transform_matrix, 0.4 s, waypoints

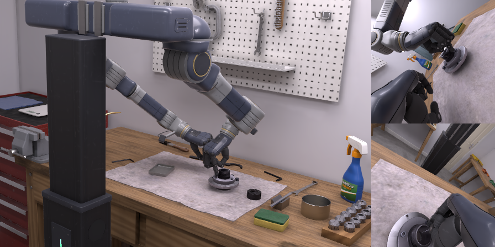R 454 -81 64, 0 0 -100, -96 29 0, 0, tips 21 44 80, 18 44 123, 6 43 74, -10 40 66, -22 39 60. L 571 22 57, 31 -42 -86, 9 91 -41, 8, tips 17 -31 106, 18 -64 107, 7 -44 74, -10 -40 66, -21 -39 59. Base. Camera -932 -956 677, 78 57 -26, 60 -80 4
right matrix: -0.294 -0.956 -0.001 0.454 -0.956 0.294 -0.002 -0.081 0.002 0.001 -1.000 0.064; gripper: 0.000; thumb: 0.021 0.044 0.080; index: 0.018 0.044 0.123; middle: 0.006 0.043 0.074; ring: -0.010 0.040 0.066; little: -0.022 0.039 0.060
left matrix: -0.948 0.090 0.305 0.571 -0.048 0.908 -0.416 0.022 -0.315 -0.409 -0.857 0.057; gripper: 0.008; thumb: 0.017 -0.031 0.106; index: 0.018 -0.064 0.107; middle: 0.007 -0.044 0.074; ring: -0.010 -0.040 0.066; little: -0.021 -0.039 0.059
base: 0.000 0.000 0.000

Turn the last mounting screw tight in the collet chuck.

right matrix: -0.949 -0.316 -0.001 0.453 -0.316 0.949 -0.007 -0.089 0.003 -0.007 -1.000 0.055; index: 0.017 0.050 0.125; middle: 0.006 0.043 0.075
left matrix: -0.948 0.090 0.304 0.571 -0.047 0.909 -0.414 0.021 -0.314 -0.407 -0.858 0.056
